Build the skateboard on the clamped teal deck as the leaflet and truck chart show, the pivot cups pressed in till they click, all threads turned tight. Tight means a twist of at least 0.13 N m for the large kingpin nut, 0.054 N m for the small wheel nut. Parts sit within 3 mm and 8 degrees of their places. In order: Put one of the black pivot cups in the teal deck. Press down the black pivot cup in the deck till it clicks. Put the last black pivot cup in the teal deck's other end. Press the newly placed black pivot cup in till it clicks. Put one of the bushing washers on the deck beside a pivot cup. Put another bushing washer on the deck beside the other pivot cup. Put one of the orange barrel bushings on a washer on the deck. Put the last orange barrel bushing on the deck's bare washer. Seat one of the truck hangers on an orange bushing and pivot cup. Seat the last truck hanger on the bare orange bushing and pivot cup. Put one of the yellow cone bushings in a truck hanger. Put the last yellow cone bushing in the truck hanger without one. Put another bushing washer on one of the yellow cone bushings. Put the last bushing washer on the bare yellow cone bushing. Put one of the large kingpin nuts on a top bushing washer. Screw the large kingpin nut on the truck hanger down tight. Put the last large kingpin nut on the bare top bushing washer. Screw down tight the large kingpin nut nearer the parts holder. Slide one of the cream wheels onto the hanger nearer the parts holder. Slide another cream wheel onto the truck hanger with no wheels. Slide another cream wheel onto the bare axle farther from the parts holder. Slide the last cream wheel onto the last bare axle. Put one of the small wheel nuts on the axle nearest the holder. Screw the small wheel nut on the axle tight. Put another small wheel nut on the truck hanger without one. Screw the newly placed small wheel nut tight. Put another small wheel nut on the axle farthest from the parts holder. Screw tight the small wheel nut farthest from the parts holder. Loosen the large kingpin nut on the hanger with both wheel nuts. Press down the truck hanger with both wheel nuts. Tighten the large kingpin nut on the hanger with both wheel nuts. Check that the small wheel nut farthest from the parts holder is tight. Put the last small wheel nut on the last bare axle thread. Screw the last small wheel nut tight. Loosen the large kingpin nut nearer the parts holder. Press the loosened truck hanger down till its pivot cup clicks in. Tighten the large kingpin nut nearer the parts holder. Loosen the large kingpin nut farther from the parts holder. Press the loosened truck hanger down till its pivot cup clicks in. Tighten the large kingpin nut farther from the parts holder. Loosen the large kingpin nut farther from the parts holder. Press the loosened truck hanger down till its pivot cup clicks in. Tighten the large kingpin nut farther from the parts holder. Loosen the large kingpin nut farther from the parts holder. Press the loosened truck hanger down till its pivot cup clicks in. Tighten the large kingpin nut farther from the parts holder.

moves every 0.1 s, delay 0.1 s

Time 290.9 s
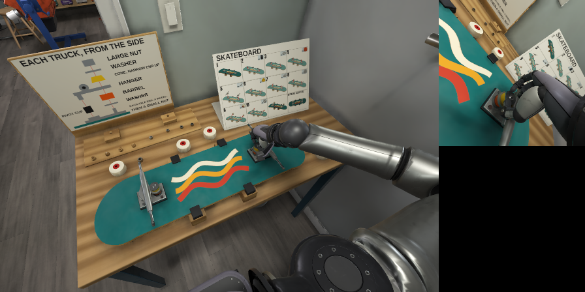C551 R532631354499600506458494590012t513522591i514555592m505538555r492535549e599571283 E475552

Rt500498500i500502500
Rt500497500i500503500m500500501
Rt499495500i499504500r500500501
Rt500494501i499508500m500500503r500499503
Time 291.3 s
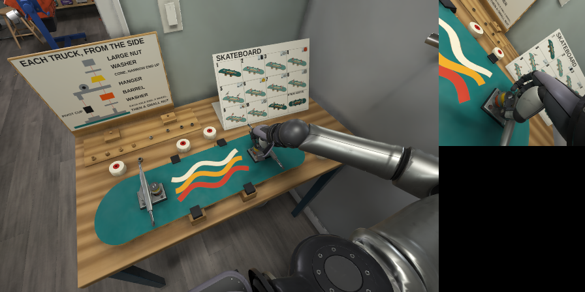C551 R532631354499600506458494590014t513521590i514557592m505537556r492535550e599571283 E475552

Rt500495500m500500504r500499504
Rm500500505r500499504
hold
Rr500500502
